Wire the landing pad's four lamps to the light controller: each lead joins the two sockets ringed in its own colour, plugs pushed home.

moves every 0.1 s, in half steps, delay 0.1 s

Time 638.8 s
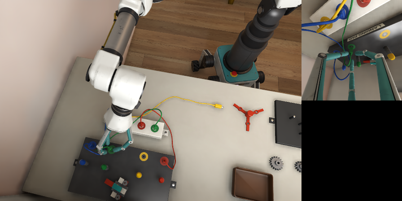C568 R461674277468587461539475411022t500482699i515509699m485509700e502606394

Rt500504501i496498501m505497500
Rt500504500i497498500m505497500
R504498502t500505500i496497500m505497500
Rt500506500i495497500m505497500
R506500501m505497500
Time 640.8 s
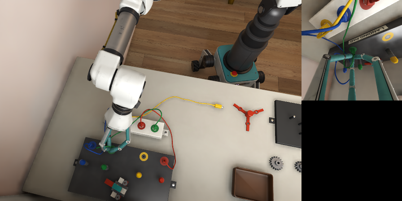C568 R461677279468586460539474412001t500497696i502512699m497503699e502607395

R502492499
R502488499
R503488500
hold
hold
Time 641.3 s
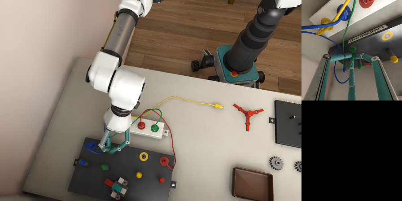C568 R461677278469587462539475411000t500495698i501509699m498501699e502607394

Rt500512496i489486493m516491492
Rt500509497i492488495m513493494
Rt500496502i501493501m499501501
hold
Rt500497501i508499501m495504500
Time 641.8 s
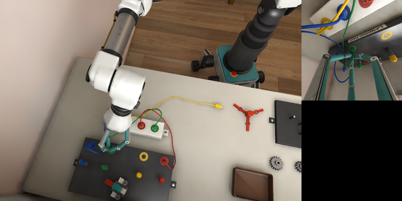C568 R461676278468587461539475412000t500492699i501507699m496501700e502607394

R503496503t500494500i513501500m491508500
R503494503t500489500i517504500m488510500
R504492505t500484500i522506500m485509500
R504488505t500486500i516507500m487507500
R505482506497500500500i508505500
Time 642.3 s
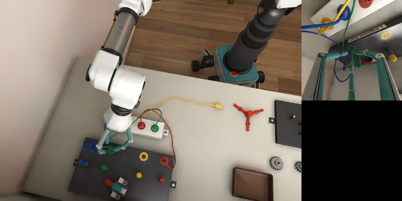C568 R461675278468587461539475411036t500476700i522512700m480512700e502606395

R508468509494500499500
R511444517490498498500i499500500
R520424525486496496500
R548418539482494491500
R581426550477494488500
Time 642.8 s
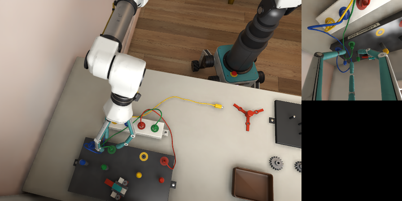C568 R463666281470585456540469414047t500470700i526515700m474515700e501604400

R611450561473492480500
R627476566471490475500e496476618
R636496567472486466500e502484615
R639504567473484458500e508494613
R637510565478482451500e511502598
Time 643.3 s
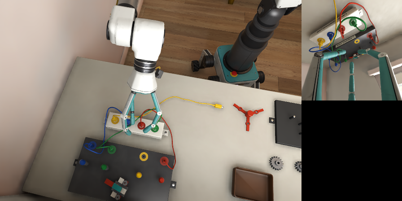C568 R488657292487577438538446425047t500470700i526515700m474515700e499598424

R636516564482480447500e513514588
R634520561491480445500e511526566
R634524558497480446500e510536549
R633526556504478445500e507538533
R635530557511476447500e504538517
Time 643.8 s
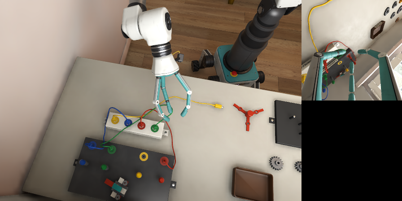C568 R519662304524569432523428435048t500469700i526515700m474515700e502600442

R636534554518476449500e500534500
R630540551523476452500
R622548547531476456500
R611554540535476461500
R593558534539476465500
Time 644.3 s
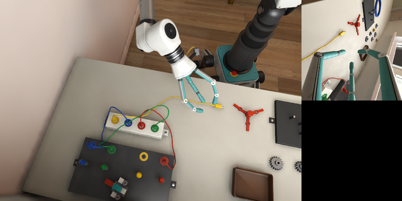C568 R549670316558564450509433426047t500470700i526515700m474515700e502606442

R576558526541476471500
R552556516541478477500
R535550508537482485500
R519540505528486490500
R510526502519492495500
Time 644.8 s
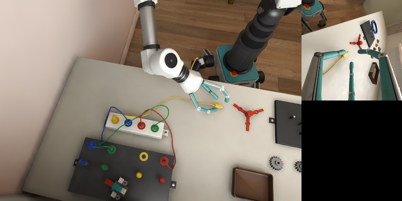C568 R564683322576561479511455411047t500470700i526515700m474515700e499606424

R504514502
hold
R503500503501498502500
hold
R501496502
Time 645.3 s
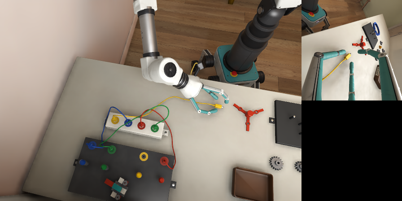C568 R564686322578561485513460409047t500470700i526515700m474515700e499607417

R501496502
R501502502500502500500t500506500i495497500m506497500
R501514502500506500500t500512500i490494500m510494500
R503524503t500513500i489494500m511494500
R501524504500506500500t500513500i489494500m511494500
R503520503t500503499i497498499m504498499
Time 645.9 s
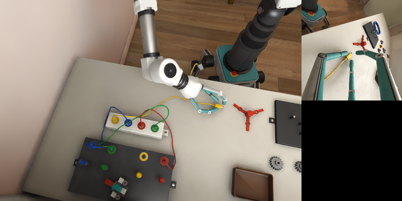C568 R564688322577561483512461409026t500481700i517510700m483510700e499607417

R501512502t500507498i491495497m509495497
R501506502t500510496i488493495m512492495
R501502502t500508498i491495497m509493497
Rm507492497
Rt500507498m508490496
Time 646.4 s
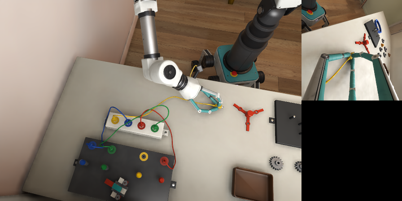C568 R564691322577561482510461409006t500489698i504503696m491508699e499607417

Rt500508498i497498499m509489496
hold
Ri496498499m508489496
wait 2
R501490502496498501500
R497478500490496503500
R486458493480492504500t500508497i497499499m508488496
R472438485470488507500e499504527
R453424471459484513500e499508527
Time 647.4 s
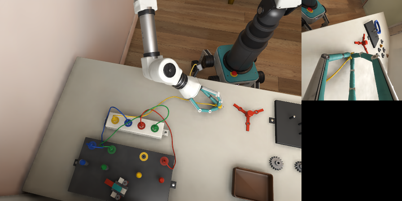C568 R563688322577561481513456411005t500489699i503502696m491508699e499607418

R438418463450480518500
R426418455443476522500m507488496
R421422451441474526500
R417426447441474529500
R413430445442474533500
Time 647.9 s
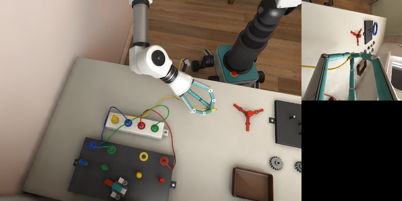C568 R550672313572562469532431436005t500488699i503502696m490507699e499608423

R410436445444472536500
R409440443445472538500
R409446440448472541500e499502462
R406452440449472542500i499500499m507488495e501504455
R405458439452472545500
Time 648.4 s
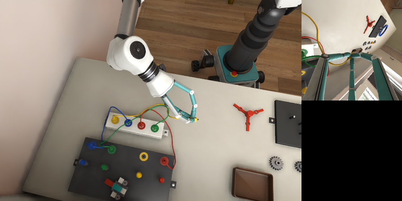C568 R529659299563564457561424477005t500488699i503502696m490507699e499608420

R404466437454470548500
R404478437457470549500
R404490437460468552500
R408508439462468552500
R417526444465466555500i498498499m509489496
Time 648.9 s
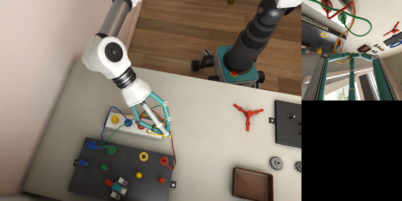C568 R507654285551568448584449516005t500488699i503502696m490507699e500606408

R435546456469466557500
R452556467472466557500i497498499m511493496
R469560481475464557500
R483558488478462558500
R493550495483460558500
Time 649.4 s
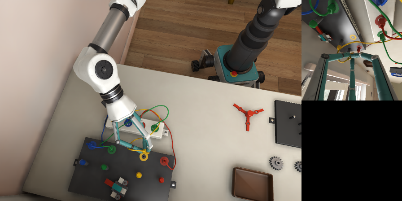C568 R491664275537574443588492546005t500489699i503502696m491508699e501606399

R500538497486460556500t500507498i499499500m508492497
R504526502491468546500t500506499i500500501m506493498
R504516502494476534500
R505506503498486520500m507493497
Rt500507498i498499500m508492497
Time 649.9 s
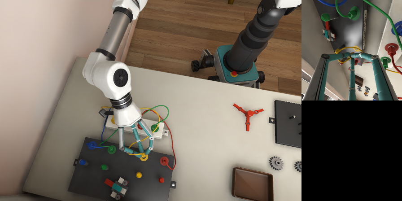C568 R490673273523580444569527567006t500489699i504502697m491508699e501606400

hold
R503496503
hold
hold
R501504504497500497500
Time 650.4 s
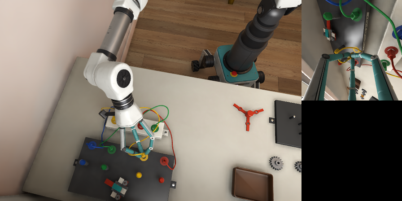C568 R489674274521580445566530569005t500489699i503502697m492508699e501606400

R499512506498500494500
R498518507498500494500
R499516506498500494500
R501514504
R503512503
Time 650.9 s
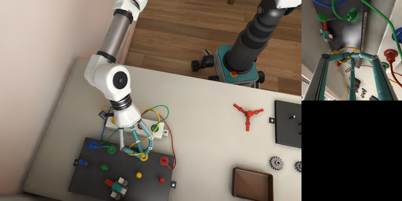C568 R489677274524579444567528568005t500489699i503502697m492508699e501607400

R503512503
R503512503
R503512503
R503512503t500509497i497498498m509491496
Rt500510497i496498498m511491496
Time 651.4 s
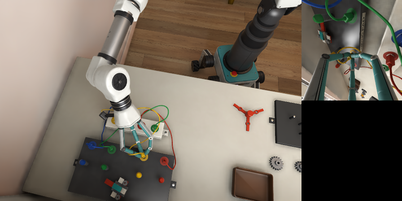C568 R489679274525578443567528568005t500489699i503502697m491508699e501607400

R504510502t500511496i495497498m512490495
hold
hold
hold
R504510502
R504512502
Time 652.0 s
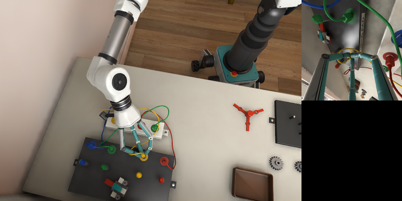C568 R489680274525578443567529568004t500489699i502501696m491508699e501607400

hold
hold
R504502502t500510497i496498499
R506494501503502500500t500506498i501500500m507493497
R506484498508514494500t500497500i509505502m498498499
